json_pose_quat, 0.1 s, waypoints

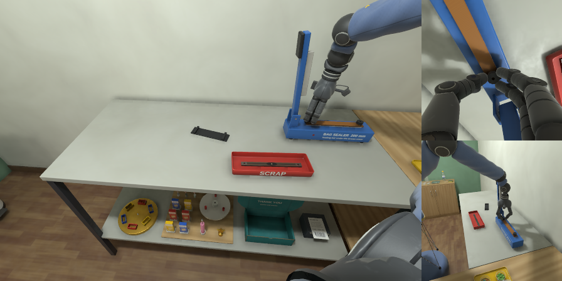R 603 -750 100, 3 4 -100, -52 85 1, 15, tips 0 -19 176, 15 18 178, -15 18 178. Camera 131 -44 590, 69 -32 -65, -42 -91 0
{"arm": {"position": [0.603, -0.750, 0.100], "rotation": [0.021, -0.271, 0.962, 0.014], "gripper": 0.015, "thumb": [0.000, -0.019, 0.176], "index": [0.015, 0.018, 0.178], "middle": [-0.015, 0.018, 0.178]}}

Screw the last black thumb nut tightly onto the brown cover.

{"arm": {"position": [0.601, -0.750, 0.100], "rotation": [0.013, 0.052, 0.998, 0.019], "gripper": 0.001, "thumb": [0.000, -0.010, 0.172], "index": [0.015, 0.011, 0.175], "middle": [-0.015, 0.011, 0.175]}}
